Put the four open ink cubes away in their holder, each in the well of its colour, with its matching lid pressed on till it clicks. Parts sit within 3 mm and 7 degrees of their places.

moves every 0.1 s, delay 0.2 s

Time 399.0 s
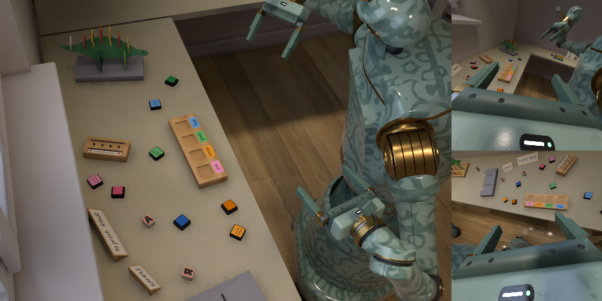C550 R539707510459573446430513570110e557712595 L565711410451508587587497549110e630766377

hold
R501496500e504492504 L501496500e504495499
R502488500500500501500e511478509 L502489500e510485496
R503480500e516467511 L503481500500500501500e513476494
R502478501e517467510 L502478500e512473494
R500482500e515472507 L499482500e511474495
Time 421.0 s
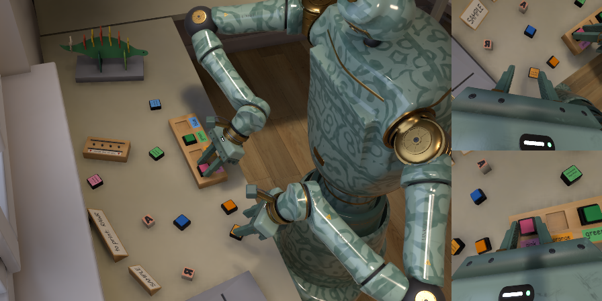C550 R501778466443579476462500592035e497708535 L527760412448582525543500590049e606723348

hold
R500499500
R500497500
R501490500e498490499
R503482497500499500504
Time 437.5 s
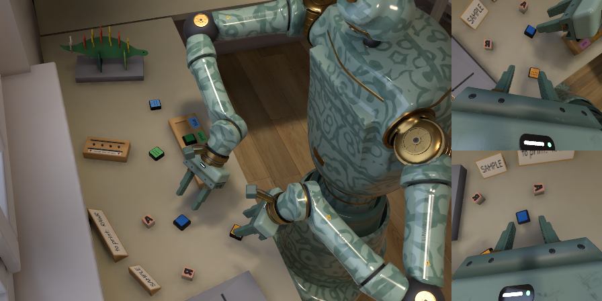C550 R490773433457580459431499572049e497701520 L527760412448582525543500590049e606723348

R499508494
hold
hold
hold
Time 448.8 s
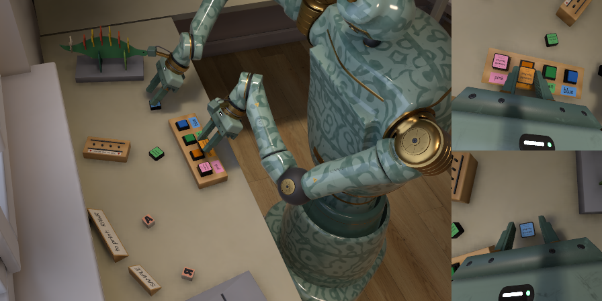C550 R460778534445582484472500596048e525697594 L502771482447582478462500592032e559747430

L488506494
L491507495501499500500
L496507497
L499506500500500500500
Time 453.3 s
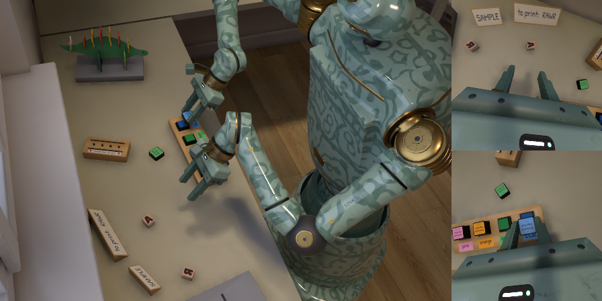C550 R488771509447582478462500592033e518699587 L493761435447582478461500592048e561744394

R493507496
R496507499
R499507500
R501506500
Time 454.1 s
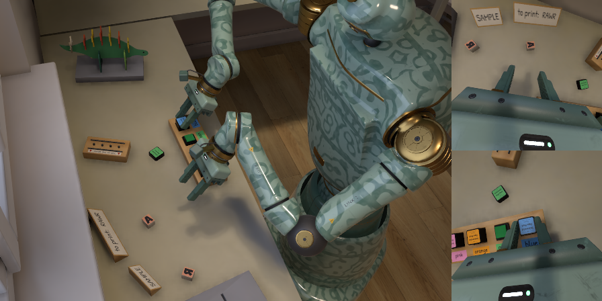C550 R484776508447582478462500592033e515701584 L493761435447582478461500592048e561744394

R500514500
R499514500
hold
R499514500
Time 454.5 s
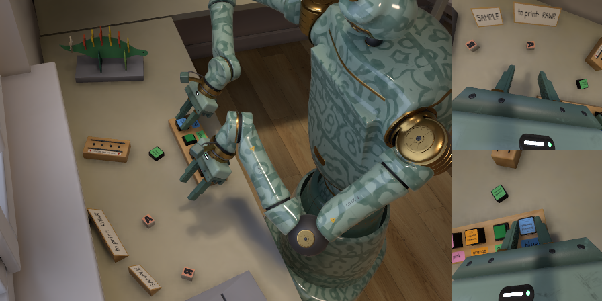C550 R484777508445581478462499592033e515702584 L493761436447582478461500592048e561743394

hold
R499513500
R500507500
R500502500500500498512
R500500500
hold
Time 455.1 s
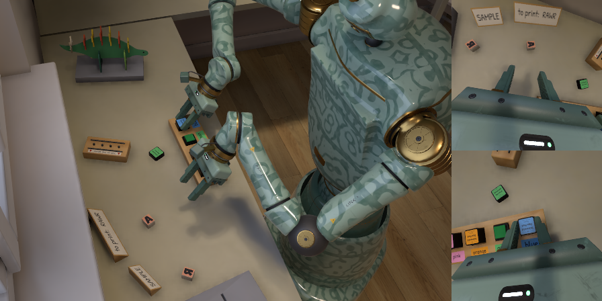C550 R484777507446581478462499592033e515702584 L493761435447582478461500592048e561744394

hold
hold
hold
hold
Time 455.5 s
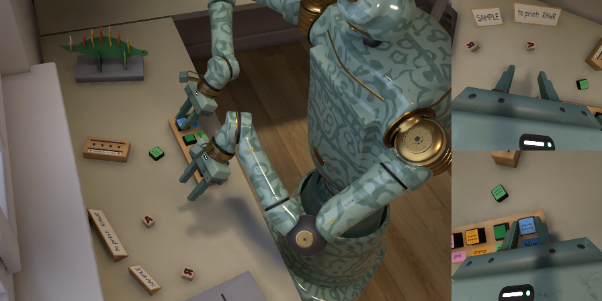C550 R484777507447582478462500592033e515702584 L493761435447582478461500592048e561744394

hold
R501498500
R500491500
R498483497500498500504
R492477486500492500500
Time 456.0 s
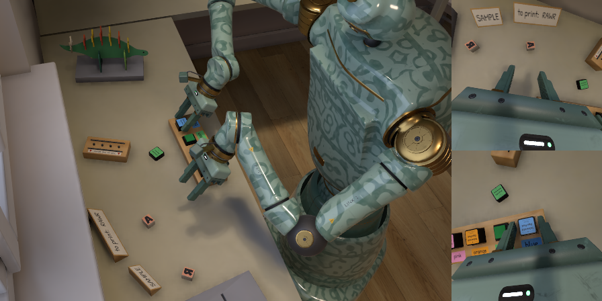C550 R484777507447582478462500592045e515702584 L493761435447582478461500592048e561744394

R485477474500487500500
R478487463500484500500
R476501458500483500500e479494470
R478514461500483501500e480500468
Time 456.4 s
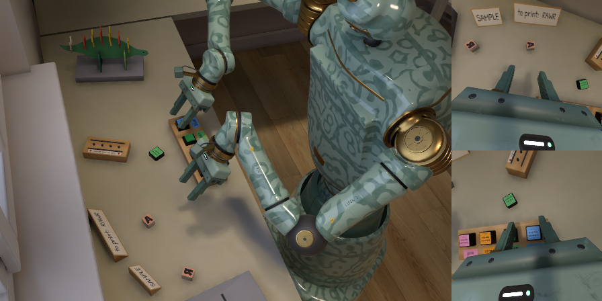C550 R480769502449582472452500588049e514697583 L493761436447582478461500592048e561744394

R482522468500485501500
R488522479499489500500
R493515488499494500500
R498508495
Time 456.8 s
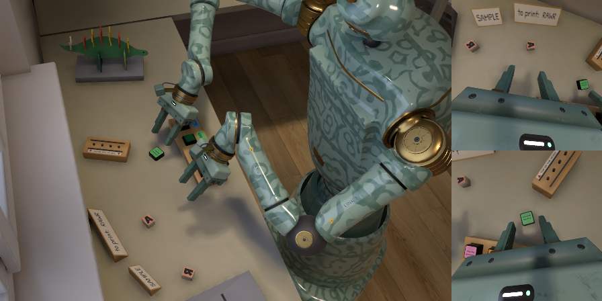C550 R470774486457582462433500574049e505697570 L493761435447582478461500592048e561744394

R500503498
R500500500500500500500
hold
hold
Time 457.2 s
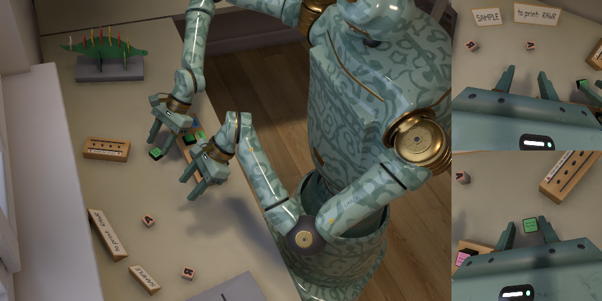C550 R468778483459582459429500570049e503699567 L493761435447582478461500592048e561744394

R499504501
R498509501500501500500
R498513500
R498514500500501500500
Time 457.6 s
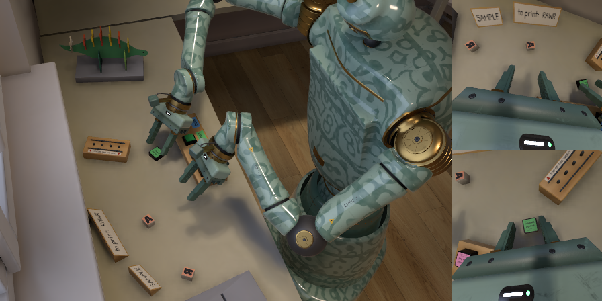C550 R468778483459582459429500570049e503699567 L493761435447582478461500592048e561744394

R499511500
R501507500
R501503500
hold
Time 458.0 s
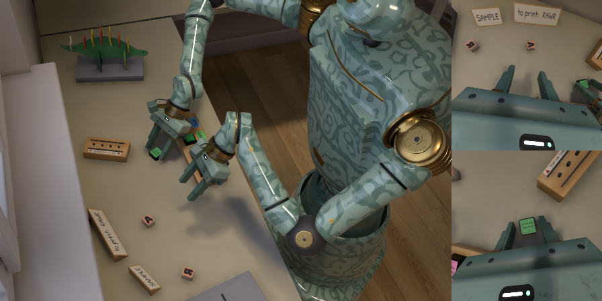C550 R467784483459582460430500571049e503703565 L493761435447582478461500592048e561744394

hold
R501500500500500500460
R501500500500500500460
R500499500500500500467
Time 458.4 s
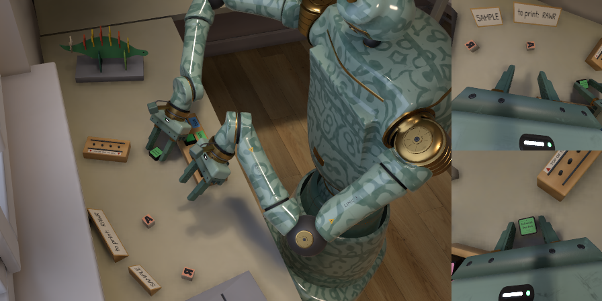C550 R467785483459582460430500571049e503703565 L493761435447582478461500592048e561744394

hold
R500498500
R501492501
R502484502500502500500
R504472503500505500500
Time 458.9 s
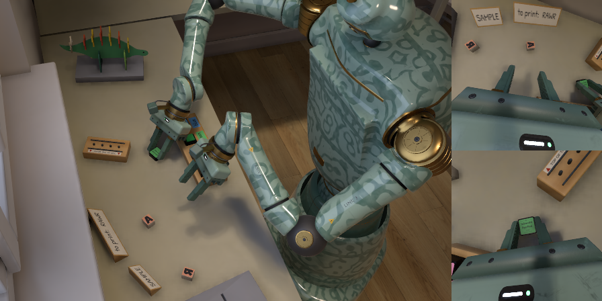C550 R467785483459582460430500571033e503703565 L493761435447582478461500592048e561744394

R508464504500509500500
R518464509500512500500
R529471514500513500500
R537483518500514500500
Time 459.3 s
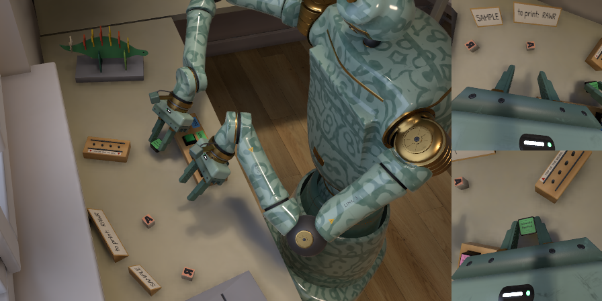C550 R469774485456582462435500576033e504698568 L493761435447582478461500592048e561744394

R541495520500514500500
R539505518500512500500
R534511516500511500500e499509497
R524512511501508499500
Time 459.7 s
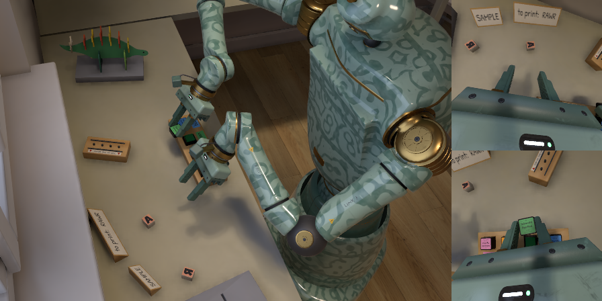C550 R483766491449581471451500587033e507697573 L493761435447582478461500592048e561744394

R514510506501504499500
R507506503500502500500
R503502501
hold
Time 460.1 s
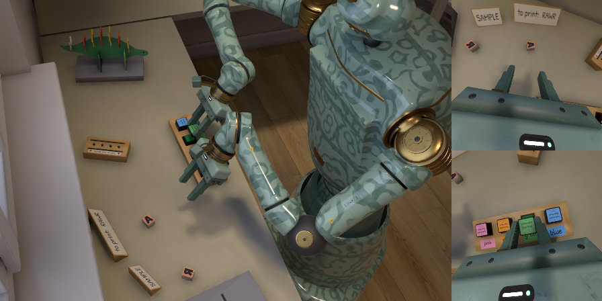C550 R494770495447582478462500592033e506700572 L493761435447582478461500592048e561744394

hold
R494502498
R488504496
R488505495500499500500
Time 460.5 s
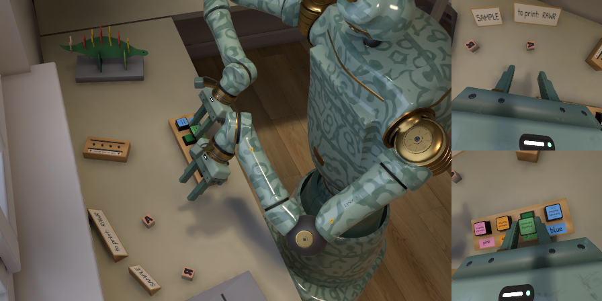C550 R494771495446581478462500593033e506701572 L493761435447582478461500592048e561744394

R493506496
R497507498
R499507500
R500506500
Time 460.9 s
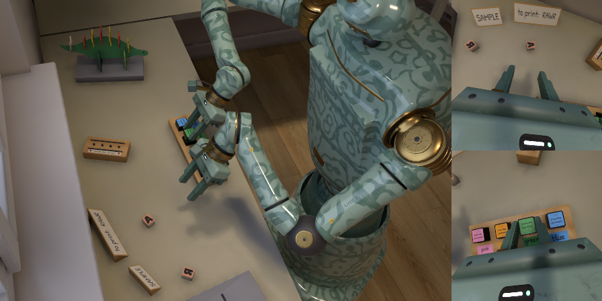C550 R490773494447582478462500592033e506702571 L493761435447582478461500592048e561744394

R501505500
R501507500
R500509500
R499511500
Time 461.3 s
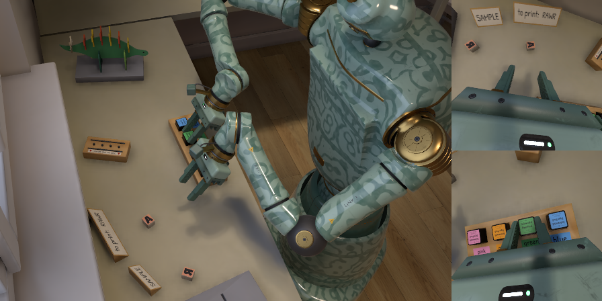C550 R490776494447582478462500592033e506703570 L493761435447582478461500592048e561744394

R499514500
R499514500
hold
hold
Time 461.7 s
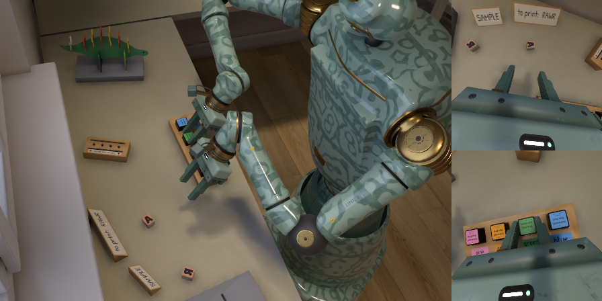C550 R490777494445581477461500592033e506704570 L493761436447582478461500592048e561744394

hold
R500507500
R500502500500500498512
R500500500
hold
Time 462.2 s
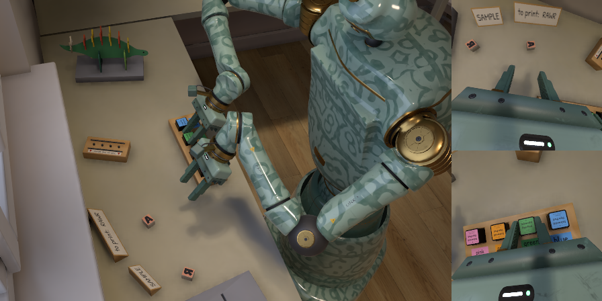C550 R490777494446581477461500592033e506704570 L493761435447582478461500592048e561744394

hold
hold
hold
R501498501
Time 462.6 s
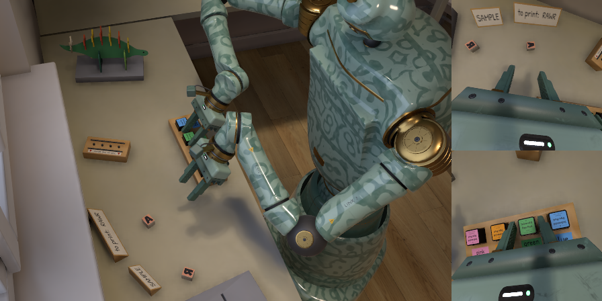C550 R490777494447581477461501592045e506704570 L493761435447582478461500592048e561744394

R501491501
R500484504500500500504
R497477515
R495475529
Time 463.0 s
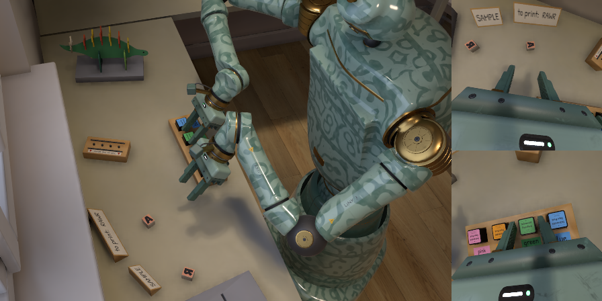C550 R490775494447581477461501592045e506703571 L493761435447582478461500592048e561744394

R494479540
R493485547
R492489549
R491491549
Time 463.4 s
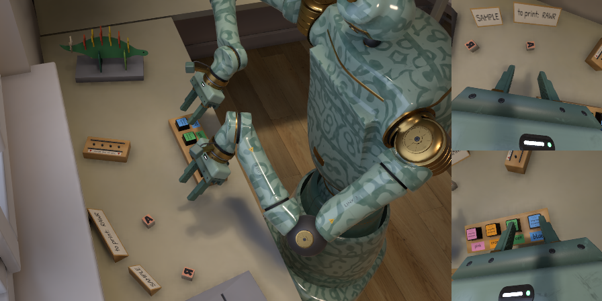C550 R488766507447582477461501592049e515698585 L493761435447582478461500592048e561744394

R492492547
R493493542501500501500
R495495531
R497497519
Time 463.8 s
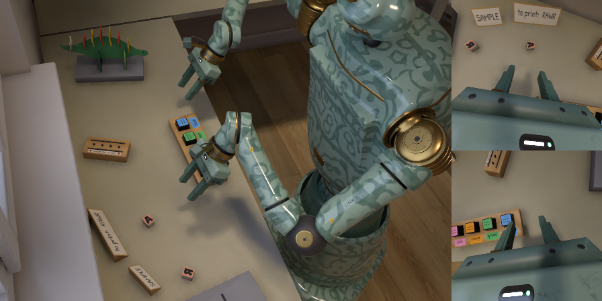C550 R486762527447581477461501592049e538697603 L493761435447582478461500592048e561744394

R499499509
hold
hold
R500500500
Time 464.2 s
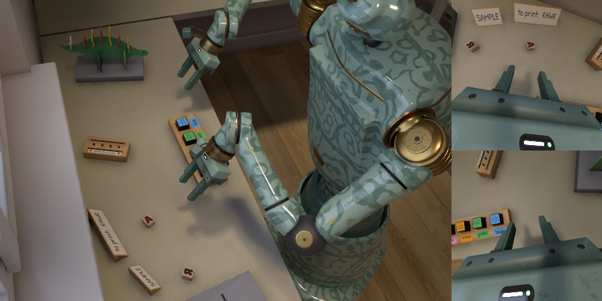C550 R485761535446581477461500592049e549698607 L493761435447582478461500592048e561744394

hold
hold
hold
hold
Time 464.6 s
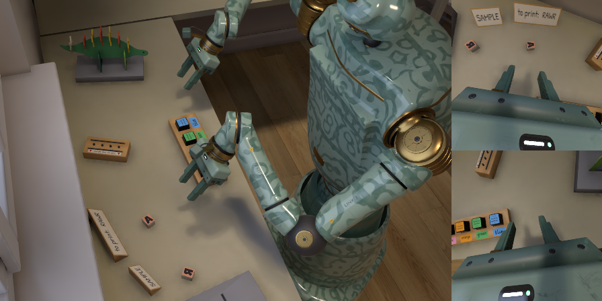C550 R485761535446581477461500592049e549698607 L493761435447582478461500592048e561744394

hold
hold
hold
